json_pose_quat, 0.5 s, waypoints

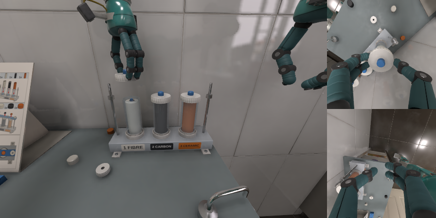R 401 -263 1043, 0 -1 -100, -98 -21 0, 16, tips 0 -17 145, 12 16 147, -12 16 147. L 539 81 1042, 0 0 -100, 76 65 0, 52, tips 0 35 145, 12 -35 146, -12 -34 147. Base. Camera 201 -5 1075, 92 -4 -39, -5 -100 0
{"right": {"position": [0.401, -0.263, 1.043], "rotation": [0.001, 0.779, -0.627, 0.003], "gripper": 0.016, "thumb": [0.000, -0.017, 0.145], "index": [0.012, 0.016, 0.147], "middle": [-0.012, 0.016, 0.147]}, "left": {"position": [0.539, 0.081, 1.042], "rotation": [0.001, -0.419, -0.908, 0.000], "gripper": 0.052, "thumb": [0.000, 0.035, 0.145], "index": [0.012, -0.035, 0.146], "middle": [-0.012, -0.034, 0.147]}, "base": [0.000, 0.000, 0.000]}

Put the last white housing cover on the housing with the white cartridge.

{"right": {"position": [0.402, -0.262, 1.043], "thumb": [0.000, -0.017, 0.146], "middle": [-0.012, 0.015, 0.146]}, "left": {"position": [0.542, 0.078, 0.998], "rotation": [-0.002, -0.420, -0.908, 0.001], "gripper": 0.038, "thumb": [0.000, 0.026, 0.143], "index": [0.012, -0.026, 0.145], "middle": [-0.012, -0.027, 0.146]}}
